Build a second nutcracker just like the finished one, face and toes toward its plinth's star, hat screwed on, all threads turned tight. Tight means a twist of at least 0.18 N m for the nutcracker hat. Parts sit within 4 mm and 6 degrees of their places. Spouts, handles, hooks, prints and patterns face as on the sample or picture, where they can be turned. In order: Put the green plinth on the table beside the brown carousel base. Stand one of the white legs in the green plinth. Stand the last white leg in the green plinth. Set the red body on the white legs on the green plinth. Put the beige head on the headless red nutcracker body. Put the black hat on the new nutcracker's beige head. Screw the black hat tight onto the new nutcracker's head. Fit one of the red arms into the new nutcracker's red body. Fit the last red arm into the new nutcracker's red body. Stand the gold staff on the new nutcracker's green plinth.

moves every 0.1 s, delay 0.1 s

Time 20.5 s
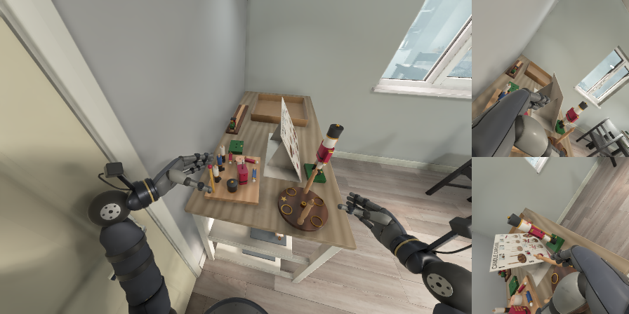C542 R584605317436518574574539555096t515488623i521606624m504606625r487607622l472604602e581625198 L482580326598519508507503400096t515512623i521394624m504394625r487393622l472396602e455637252 E500542

hold
E510508
E532526
E556546
E566555
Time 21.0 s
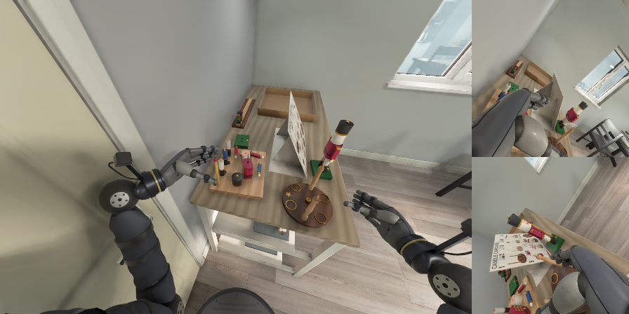C544 R588605314439518577576539552096t515488623i521606624m504606625r487607622l472604602e579624195 L486580327598519503503503400096t515512623i521394624m504394625r487393622l472396602e456636254 E503544

E554545
hold
hold
hold
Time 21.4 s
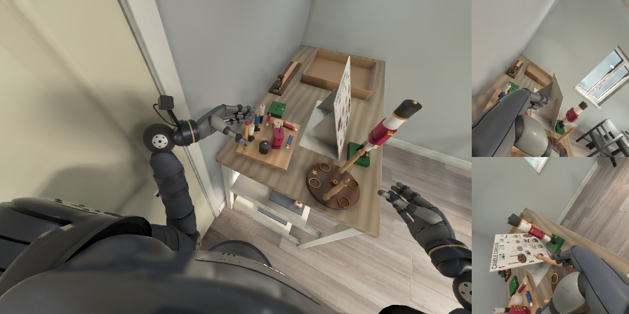C556 R605601292459518590587539531096t515488623i521606624m504606625r487607622l472604602e568621179 L509576330596519480479503402096t515512623i521394624m504394625r487393622l472396602e463633266 E517556

hold
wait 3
R500497500 L500497500
R500490500e501491500 L500490500e500491501
R500482500e500482500 L500482500e500482500
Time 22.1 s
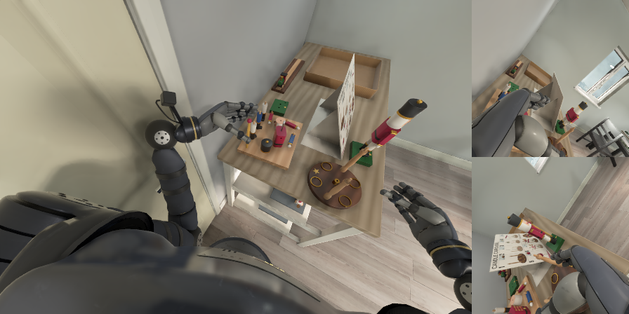C556 R606601292460518590587539531096t515488623i521606624m504606625r487607622l472604602e568621179 L510576330596518479478503403096t515512623i521394624m504394625r487393622l472396602e463632267 E517556

R500477500e500478500 L500477500e500478501
R499476500e502479501 L499476499e500478503
R499478500e501480500 L500478500e500479501
R500484500e496480499 L500485501e500481495
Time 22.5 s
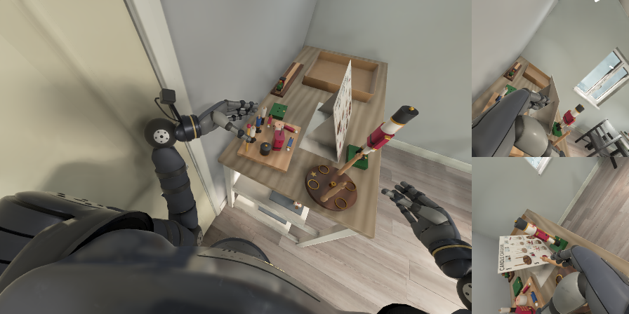C556 R606600292460518590587539531096t515488623i521606624m504606625r487607622l472604602e568621179 L510575330596519479478503403096t515512623i521394624m504394625r487393622l472396602e463632268 E517556

Re496487499 L500494500e499488493
hold
hold
hold
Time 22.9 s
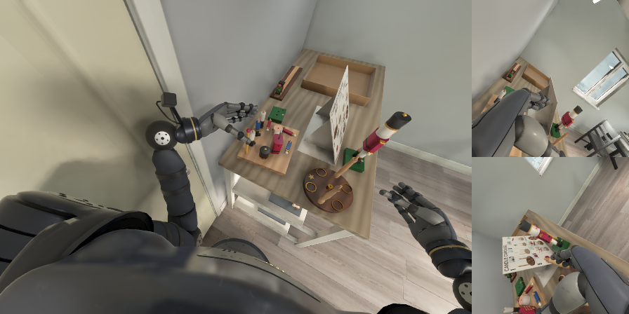C556 R606602292460518590587539531096t515488623i521606624m504606625r487607622l472604602e567621178 L510577330596519479478503403096t515512623i521394624m504394625r487393622l472396602e463633266 E517556

hold
L500499500
Le491501502
Le483502502
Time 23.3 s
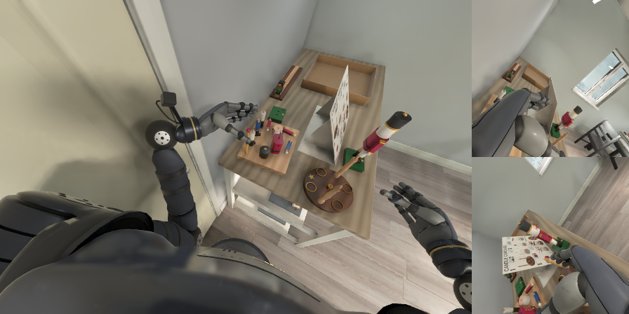C556 R606601292460518590587539531096t515488623i521606624m504606625r487607622l472604602e567621178 L510576330596519479478503403096t515512623i521394624m504394625r487393622l472396602e463633267 E517556

hold
hold
hold
hold
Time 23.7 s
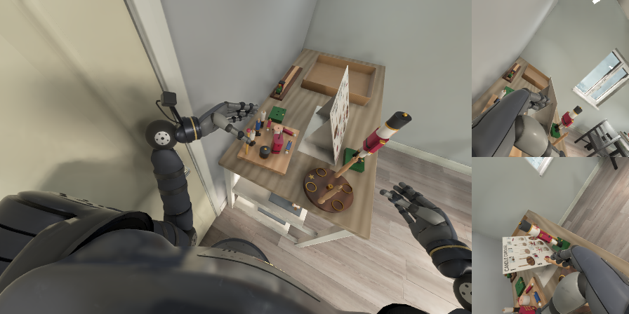C556 R606601292460518590587539531096t515488623i521606624m504606625r487607622l472604602e567621178 L510576330596519479478503403096t515512623i521394624m504394625r487393622l472396602e459633267 E517556

B500500497
B500500490
B500500481
B500500473
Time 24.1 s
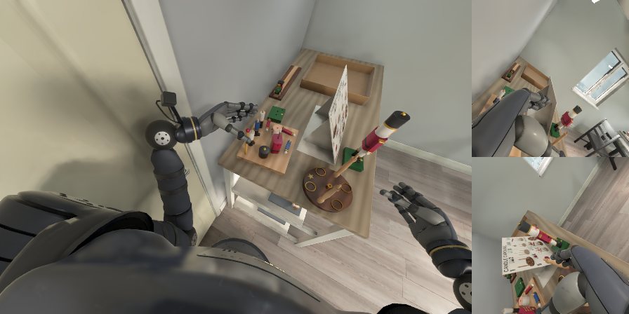C556 R606601292460518590587539531096t515488623i521606624m504606625r487607622l472604602e567621178 L510576330596519479478503403096t515512623i521394624m504394625r487393622l472396602e459633267 E517556

R501500499 B500500465
L501500500 B500500458
B500500451
B500500444
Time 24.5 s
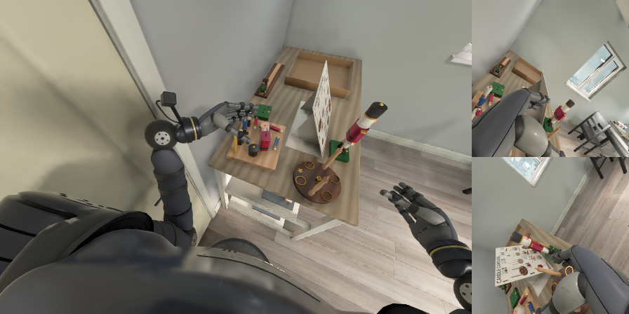C556 R606601292460518590587539531096t515488623i521606624m504606625r487607622l472604602e566621177 L510576330596519479478503403096t515512623i521394624m504394625r487393622l472396602e460633268 E517556

R500500499 B500500438
B500500433
L501499499 B500500429
B500500425
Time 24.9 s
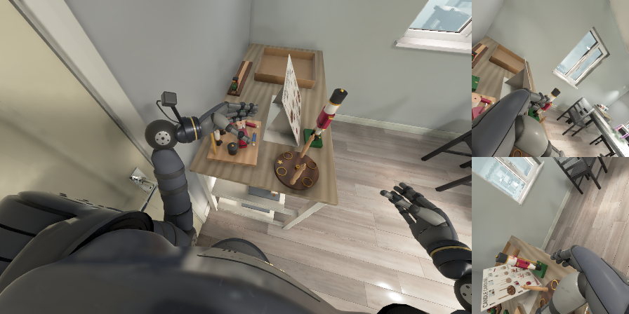C556 R606601291460518590587539531096t515488623i521606624m504606625r487607622l472604602e567621178 L510577330596519479478503403096t515512623i521394624m504394625r487393622l472396602e459633267 E517556

B500500422
L500500500 B500500420
B500500418
R501499499 B500500417
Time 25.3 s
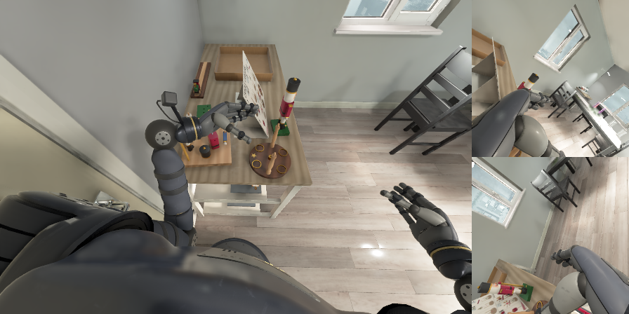C556 R606601291460518590587539531096t515488623i521606624m504606625r487607622l472604602e567621178 L510576330596519479478503403096t515512623i521394624m504394625r487393622l472396602e459633267 E517556

B500500418
R500500500 B500500419
B500500421
B500500424
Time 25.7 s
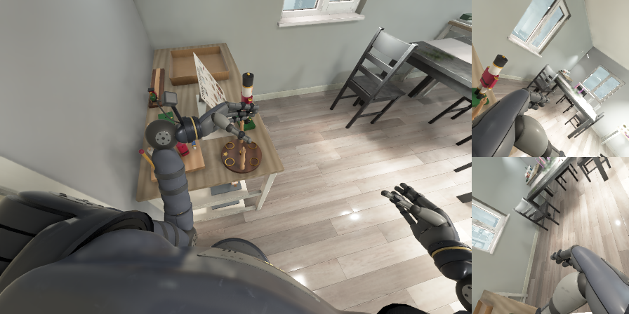C556 R606601291460518590587539531096t515488623i521606624m504606625r487607622l472604602e567621178 L510576330596519479478503403096t515512623i521394624m504394625r487393622l472396602e459633267 E517556

B500500428
B500500432
B500500437
B500500443
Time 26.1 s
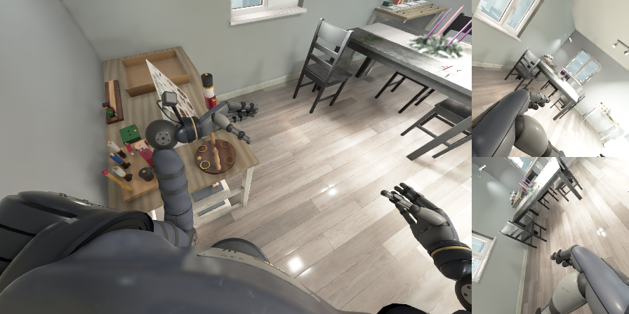C556 R606601291460518590587539531096t515488623i521606624m504606625r487607622l472604602e566621176 L510576330596519479478503403096t515512623i521394624m504394625r487393622l472396602e460633268 E517556

L499500500 B500500449
R499500501 B500500456
B500500463
B500500471
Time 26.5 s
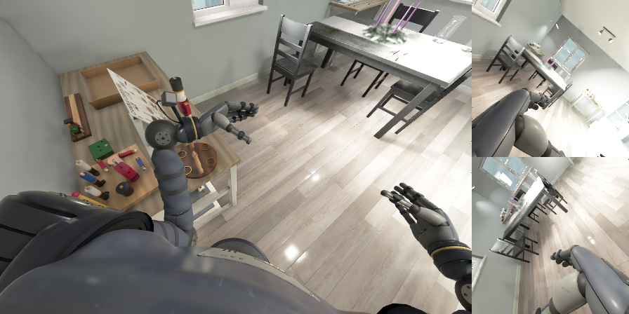C556 R606601291460518590587539531096t515488623i521606624m504606625r487607622l472604602e567621178 L510576330596519479478503403096t515512623i521394624m504394625r487393622l472396602e459633267 E517556

L499500500 B500500479
B500500488
R499500501 L498500500 B501500497
B508500507
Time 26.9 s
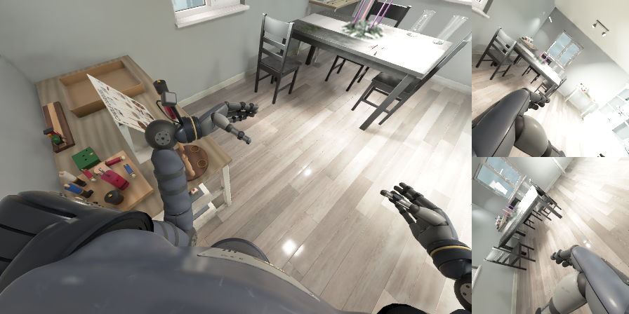C556 R606601291460518590587539531096t515488623i521606624m504606625r487607622l472604602e567621178 L510576330596519479478503403096t515512623i521394624m504394625r487393622l472396602e459633267 E517556

B520500518
B533501530
R501502506 B544502541
R500501506 B553502548
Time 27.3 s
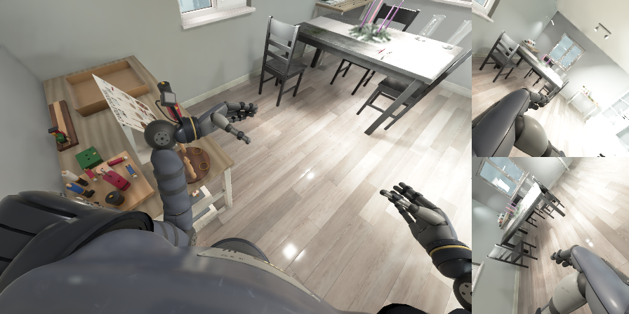C556 R606601292460518590587538531096t515488623i521606624m504606625r487607622l472604602e567621180 L510576330596519479478504403096t515512623i521394624m504394625r487393622l472396602e459633269 E517556

L499501503 B560503551
B562503555
B561503554
B558503550
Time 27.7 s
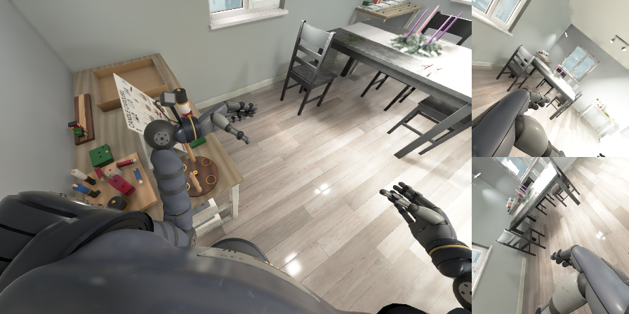C556 R605601292460518590587539531096t515488623i521606624m504606625r487607622l472604602e567621179 L510576330596519479478503403096t515512623i521394624m504394625r487393622l472396602e458633267 E517556

B552502545
B542502537
B530501527
L499498496 B518501515
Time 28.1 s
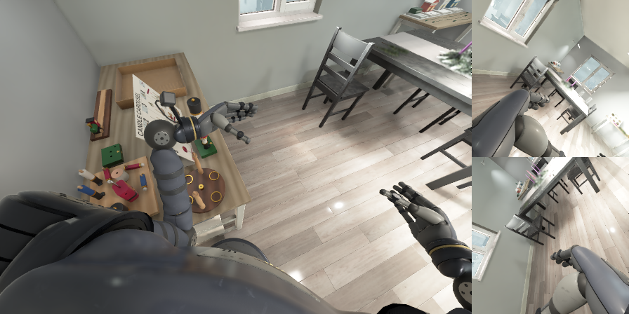C557 R605602292460518590587539531096t515488623i521606624m504606625r487607622l472604602e568621180 L510577329596519479478503403096t515512623i521394624m504394625r487393622l472396602e458633267 E517556

R500499495
R500499495
L500499497
hold
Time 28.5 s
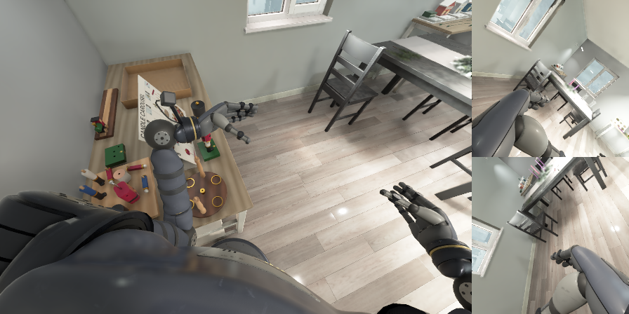C557 R606602292460518590587539531096t515488623i521606624m504606625r487607622l472604602e567621178 L510577330596519479478503403096t515512623i521394624m504394625r487393622l472396602e459633267 E517556

hold
hold
hold
hold
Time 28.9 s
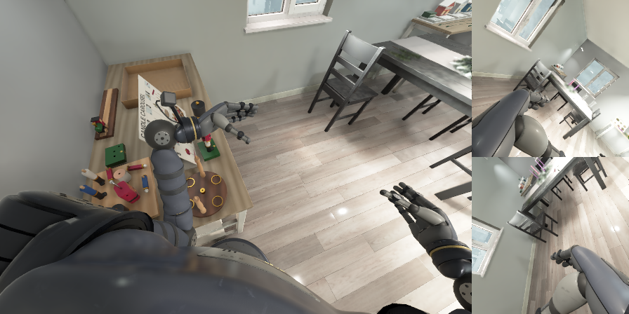C557 R606601291460518590587539531096t515488623i521606624m504606625r487607622l472604602e567621178 L510577330596519479478503403096t515512623i521394624m504394625r487393622l472396602e459633267 E517556

hold
hold
hold
Li501500500r500505501
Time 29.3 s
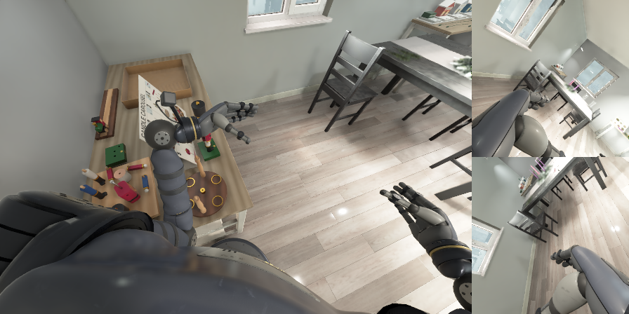C556 R606601292460518590587539531096t515488623i521606624m504606625r487607622l472604602e567621178 L510576330596519479478503403096t515512623i521394624m504394625r487393622l472396602e459633267 E517556

Lm501500500r500528499l501515506
Li502500500m502500500r501560478l505546502
Lr502558452l507563477
Lr504533448l506546454
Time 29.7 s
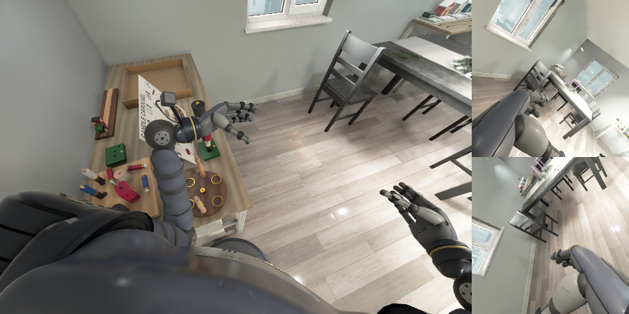C556 R606601292460518590587539531096t515488623i521606624m504606625r487607622l472604602e567621178 L510576330596519479478503403096t515512623i522395624m505394625r487413622l473405607e459633267 E517556

Lr502507467l503517460
Ll501500478
Lr500500498
L495499502r500500499e492501503
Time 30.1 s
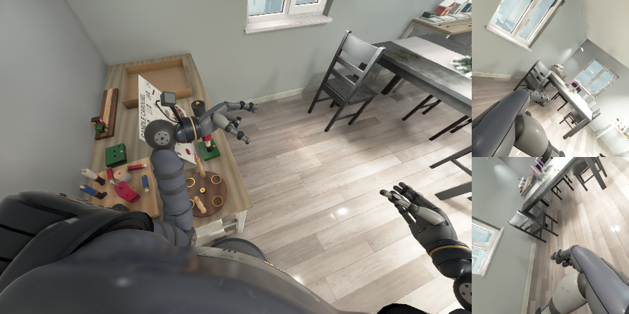C556 R606601292460518590587539531096t515488623i521606624m504606625r487607622l472604602e567621178 L510576330596519479478503403096t515512623i523394624m506394625r490460567l478461563e459633267 E517556

L484498506499498500500l500500499e472501508
L470498511499496501500e451500511
L457498514498495502500e436496511
L449497515497493502500e442493507
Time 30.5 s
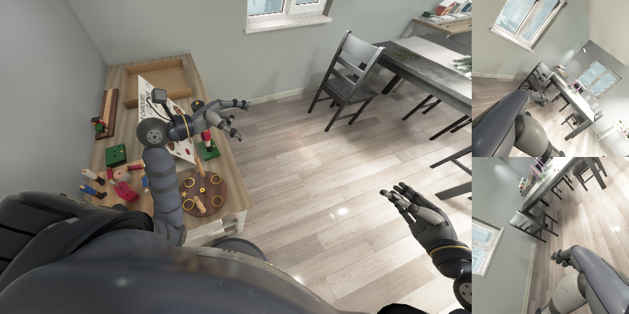C556 R605601292460518590587539531096t515488623i521606624m504606625r487607622l472604602e567621178 L505576332596519480480502402096t515512623i523394624m506394625r490460566l479461560e447633270 E517556

L447498514497492502500e460494501
L448500513497491502500
L449502511496490502500
L448503510495489503500
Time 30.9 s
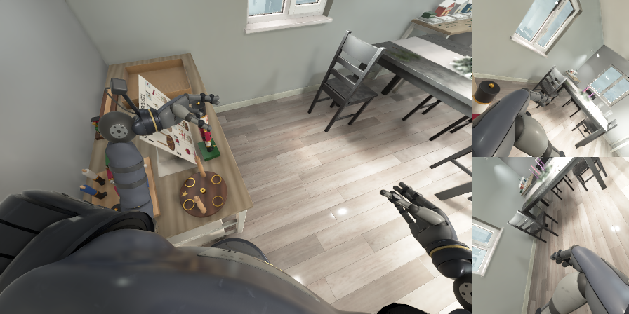C556 R606601292460518590587539531096t515488623i521606624m504606625r487607622l472604602e567621178 L481575339597522492492497400096t515512623i523394624m506394625r490460566l478461560e428631272 E517556

L447505509495488503500e480495493
L447506508495487503500e484496491
L449508506494487503500e484495489
L451510505493486503500e484495489
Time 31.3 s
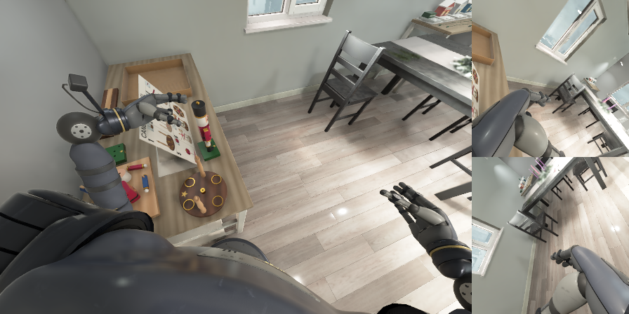C556 R606601292460518590587539531096t515488623i521606624m504606625r487607622l472604602e567621178 L458577344596526508511490401096t515512623i523394624m506394625r490460566l478461560e418628268 E517556

L451511504493486504500e486495488
L452513504492485504500e487495489
L454514503492485504500
L455516503492485504500
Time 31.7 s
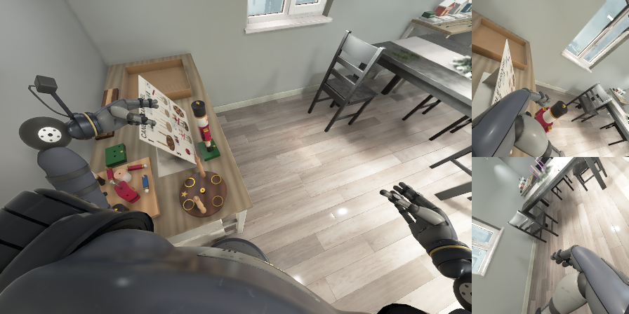C556 R606601292460518590587539531096t515488623i521606624m504606625r487607622l472604602e567621178 L436582347591533525532481407096t515512623i523394624m506394625r490460566l478461560e412626263 E517556

L457516503492485504500
L459517502491484504500
L460518502491484504500
L461519503491485504500
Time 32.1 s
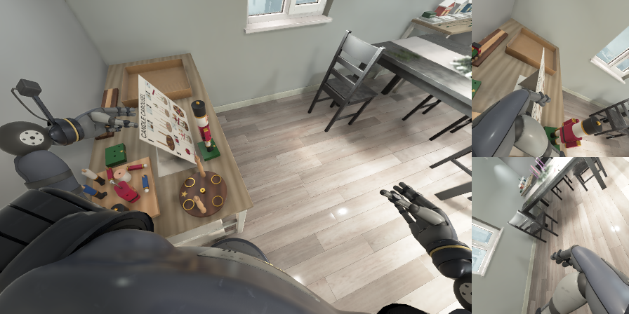C556 R606601292460518590587539531096t515488623i521606624m504606625r487607622l472604602e567621178 L418589348583540539551473418096t515512623i523394624m506394625r490460566l478461560e407624258 E517556

L463520503490485504500
L465521503490484504500
L466522504490484504500
L467523504489485504500
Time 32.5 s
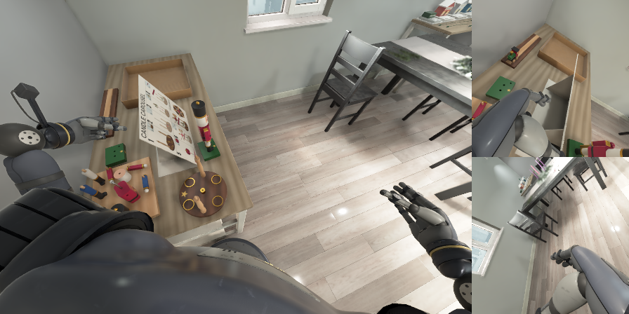C556 R606601292460518590587539531096t515488623i521606624m504606625r487607622l472604602e567621178 L401597350570551550570466437096t515512623i523394624m506394625r490460566l478461560e404622256 E517556

L468524504489485505500
L469524505489485505500
L470525506489486505500
L471525507489486505500
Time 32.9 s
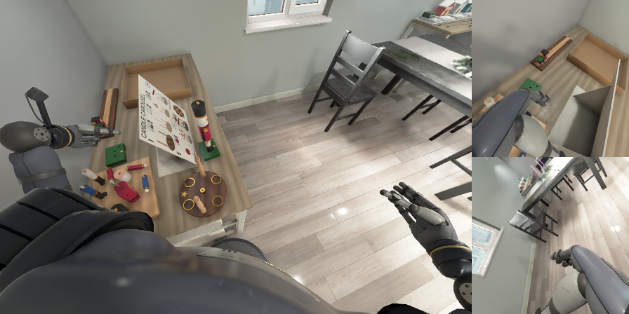C556 R606601292460518590587539531096t515488623i521606624m504606625r487607622l472604602e567621178 L384610352552565555585463464096t515512623i523394624m506394625r490460566l478461560e400620256 E517556

L472527507489486505500
L473527508488486505500
L474528509488486505500
L475529510488487506500
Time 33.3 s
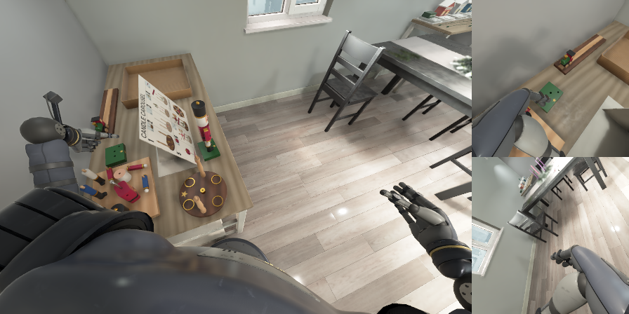C556 R606601292460518590587539531096t515488623i521606624m504606625r487607622l472604602e567621178 L371622356536578552593465489096t515512623i523394624m506394625r490460566l478461560e397617260 E517556

L476530510488487507500
L476530511488487507500
L477531512488487507500
L478532513488488507500
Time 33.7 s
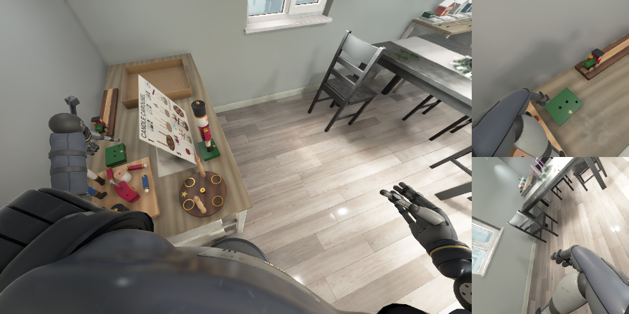C556 R606601292460518590587539531096t515488623i521606624m504606625r487607622l472604602e567621178 L359635360518589542596474513096t515512623i523394624m506394625r490460566l478461560e394614269 E517556

L480533514488488507500e499488533
L480533515488489508500
L481534515488489508500
L484532513490491508500
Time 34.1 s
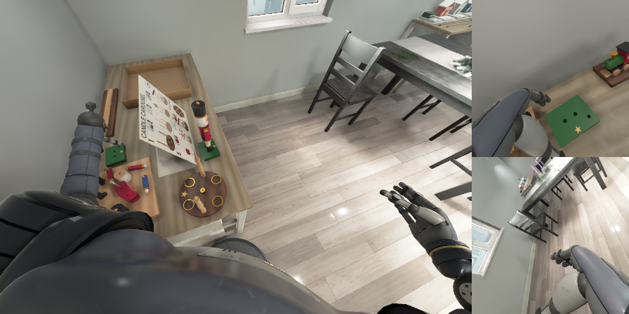C556 R606601292460518590587539531096t515488623i521606624m504606625r487607622l472604602e567621178 L349650365502596527594489534096t515512623i523394624m506394625r490460566l478461560e394609283 E517556

L490526510493495506500
L495519506497497503500
L499509503
L500502501500500500500
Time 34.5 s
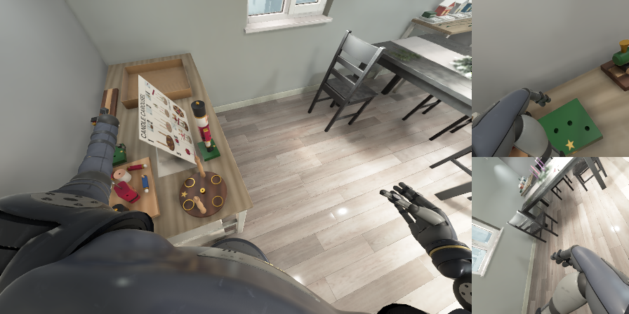C556 R606601292460518590587539531096t515488623i521606624m504606625r487607622l472604602e567621178 L343662369492598515590501543096t515512623i523394624m506394625r490460566l478461560e400605297 E517556

hold
hold
L500506501
L498513502
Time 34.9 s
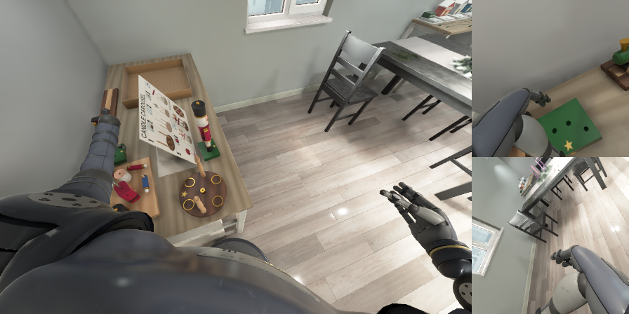C556 R606601292460518590587539531096t515488623i521606624m504606625r487607622l472604602e567621178 L343663370492598515590501543096t515512623i523394624m506394625r490460566l478461560e400605298 E517556

L498515502
L499514502
L500512502
L500510502t500496501i500507501m500504500
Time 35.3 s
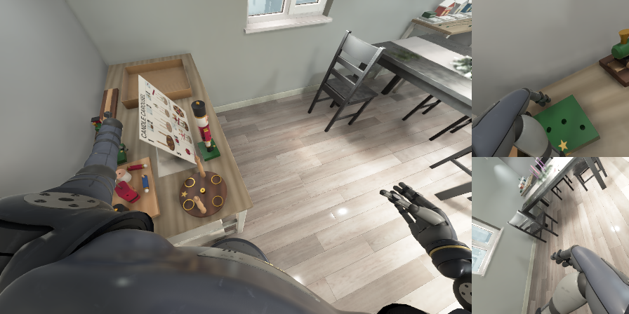C556 R606601292460518590587539531096t515488623i521606624m504606625r487607622l472604602e567621178 L343668370492599515590501543096t515512623i523394624m506394625r490460566l478461560e402604301 E517556

L499508501i500508501m500505500
L499506501t500496501i501507501m500505500
Lt500493500i501505500m500505500
Lt500494500i500505500m500505500
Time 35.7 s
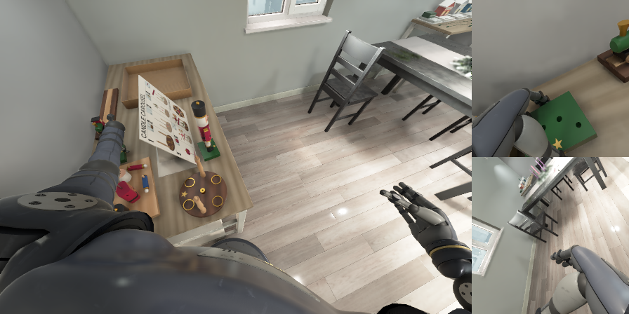C556 R606601292460518590587539531096t515488623i521606624m504606625r487607622l472604602e567621178 L342672371492598515590501543094t515509624i523402625m506398625r490460566l478461560e404602305 E517556

Lt500499500i500499500m500506500
Lm500506500
Lm500506500
Lt500498500m500501500
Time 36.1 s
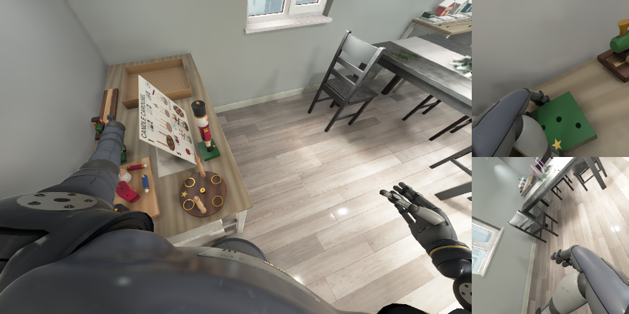C556 R606601292460518590587539531096t515488623i521606624m504606625r487607622l472604602e567621178 L342672371491598515590501543089t515506624i524402625m506403625r490460566l478461560e404602305 E517556

Lt500491502i500504501m500504501r500500499l500500499
L500501500t500484502i499507501m500507501r500500497l501500497
Lt500480502i499509501m500510500
L500499500i499509501m500511500r500500497l501499497
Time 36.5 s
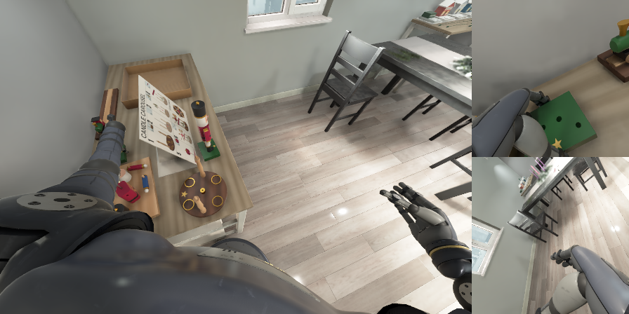C556 R606601292460518590587539531096t515488623i521606624m504606625r487607622l472604602e567621178 L342672371491598515590501543085t515503625i524403626m506403625r490460564l479461558e404602305 E517556

L500498500t500483501r500500497l501500497
L500497500r500500497
L500495500r500500497l500500498
L500490500
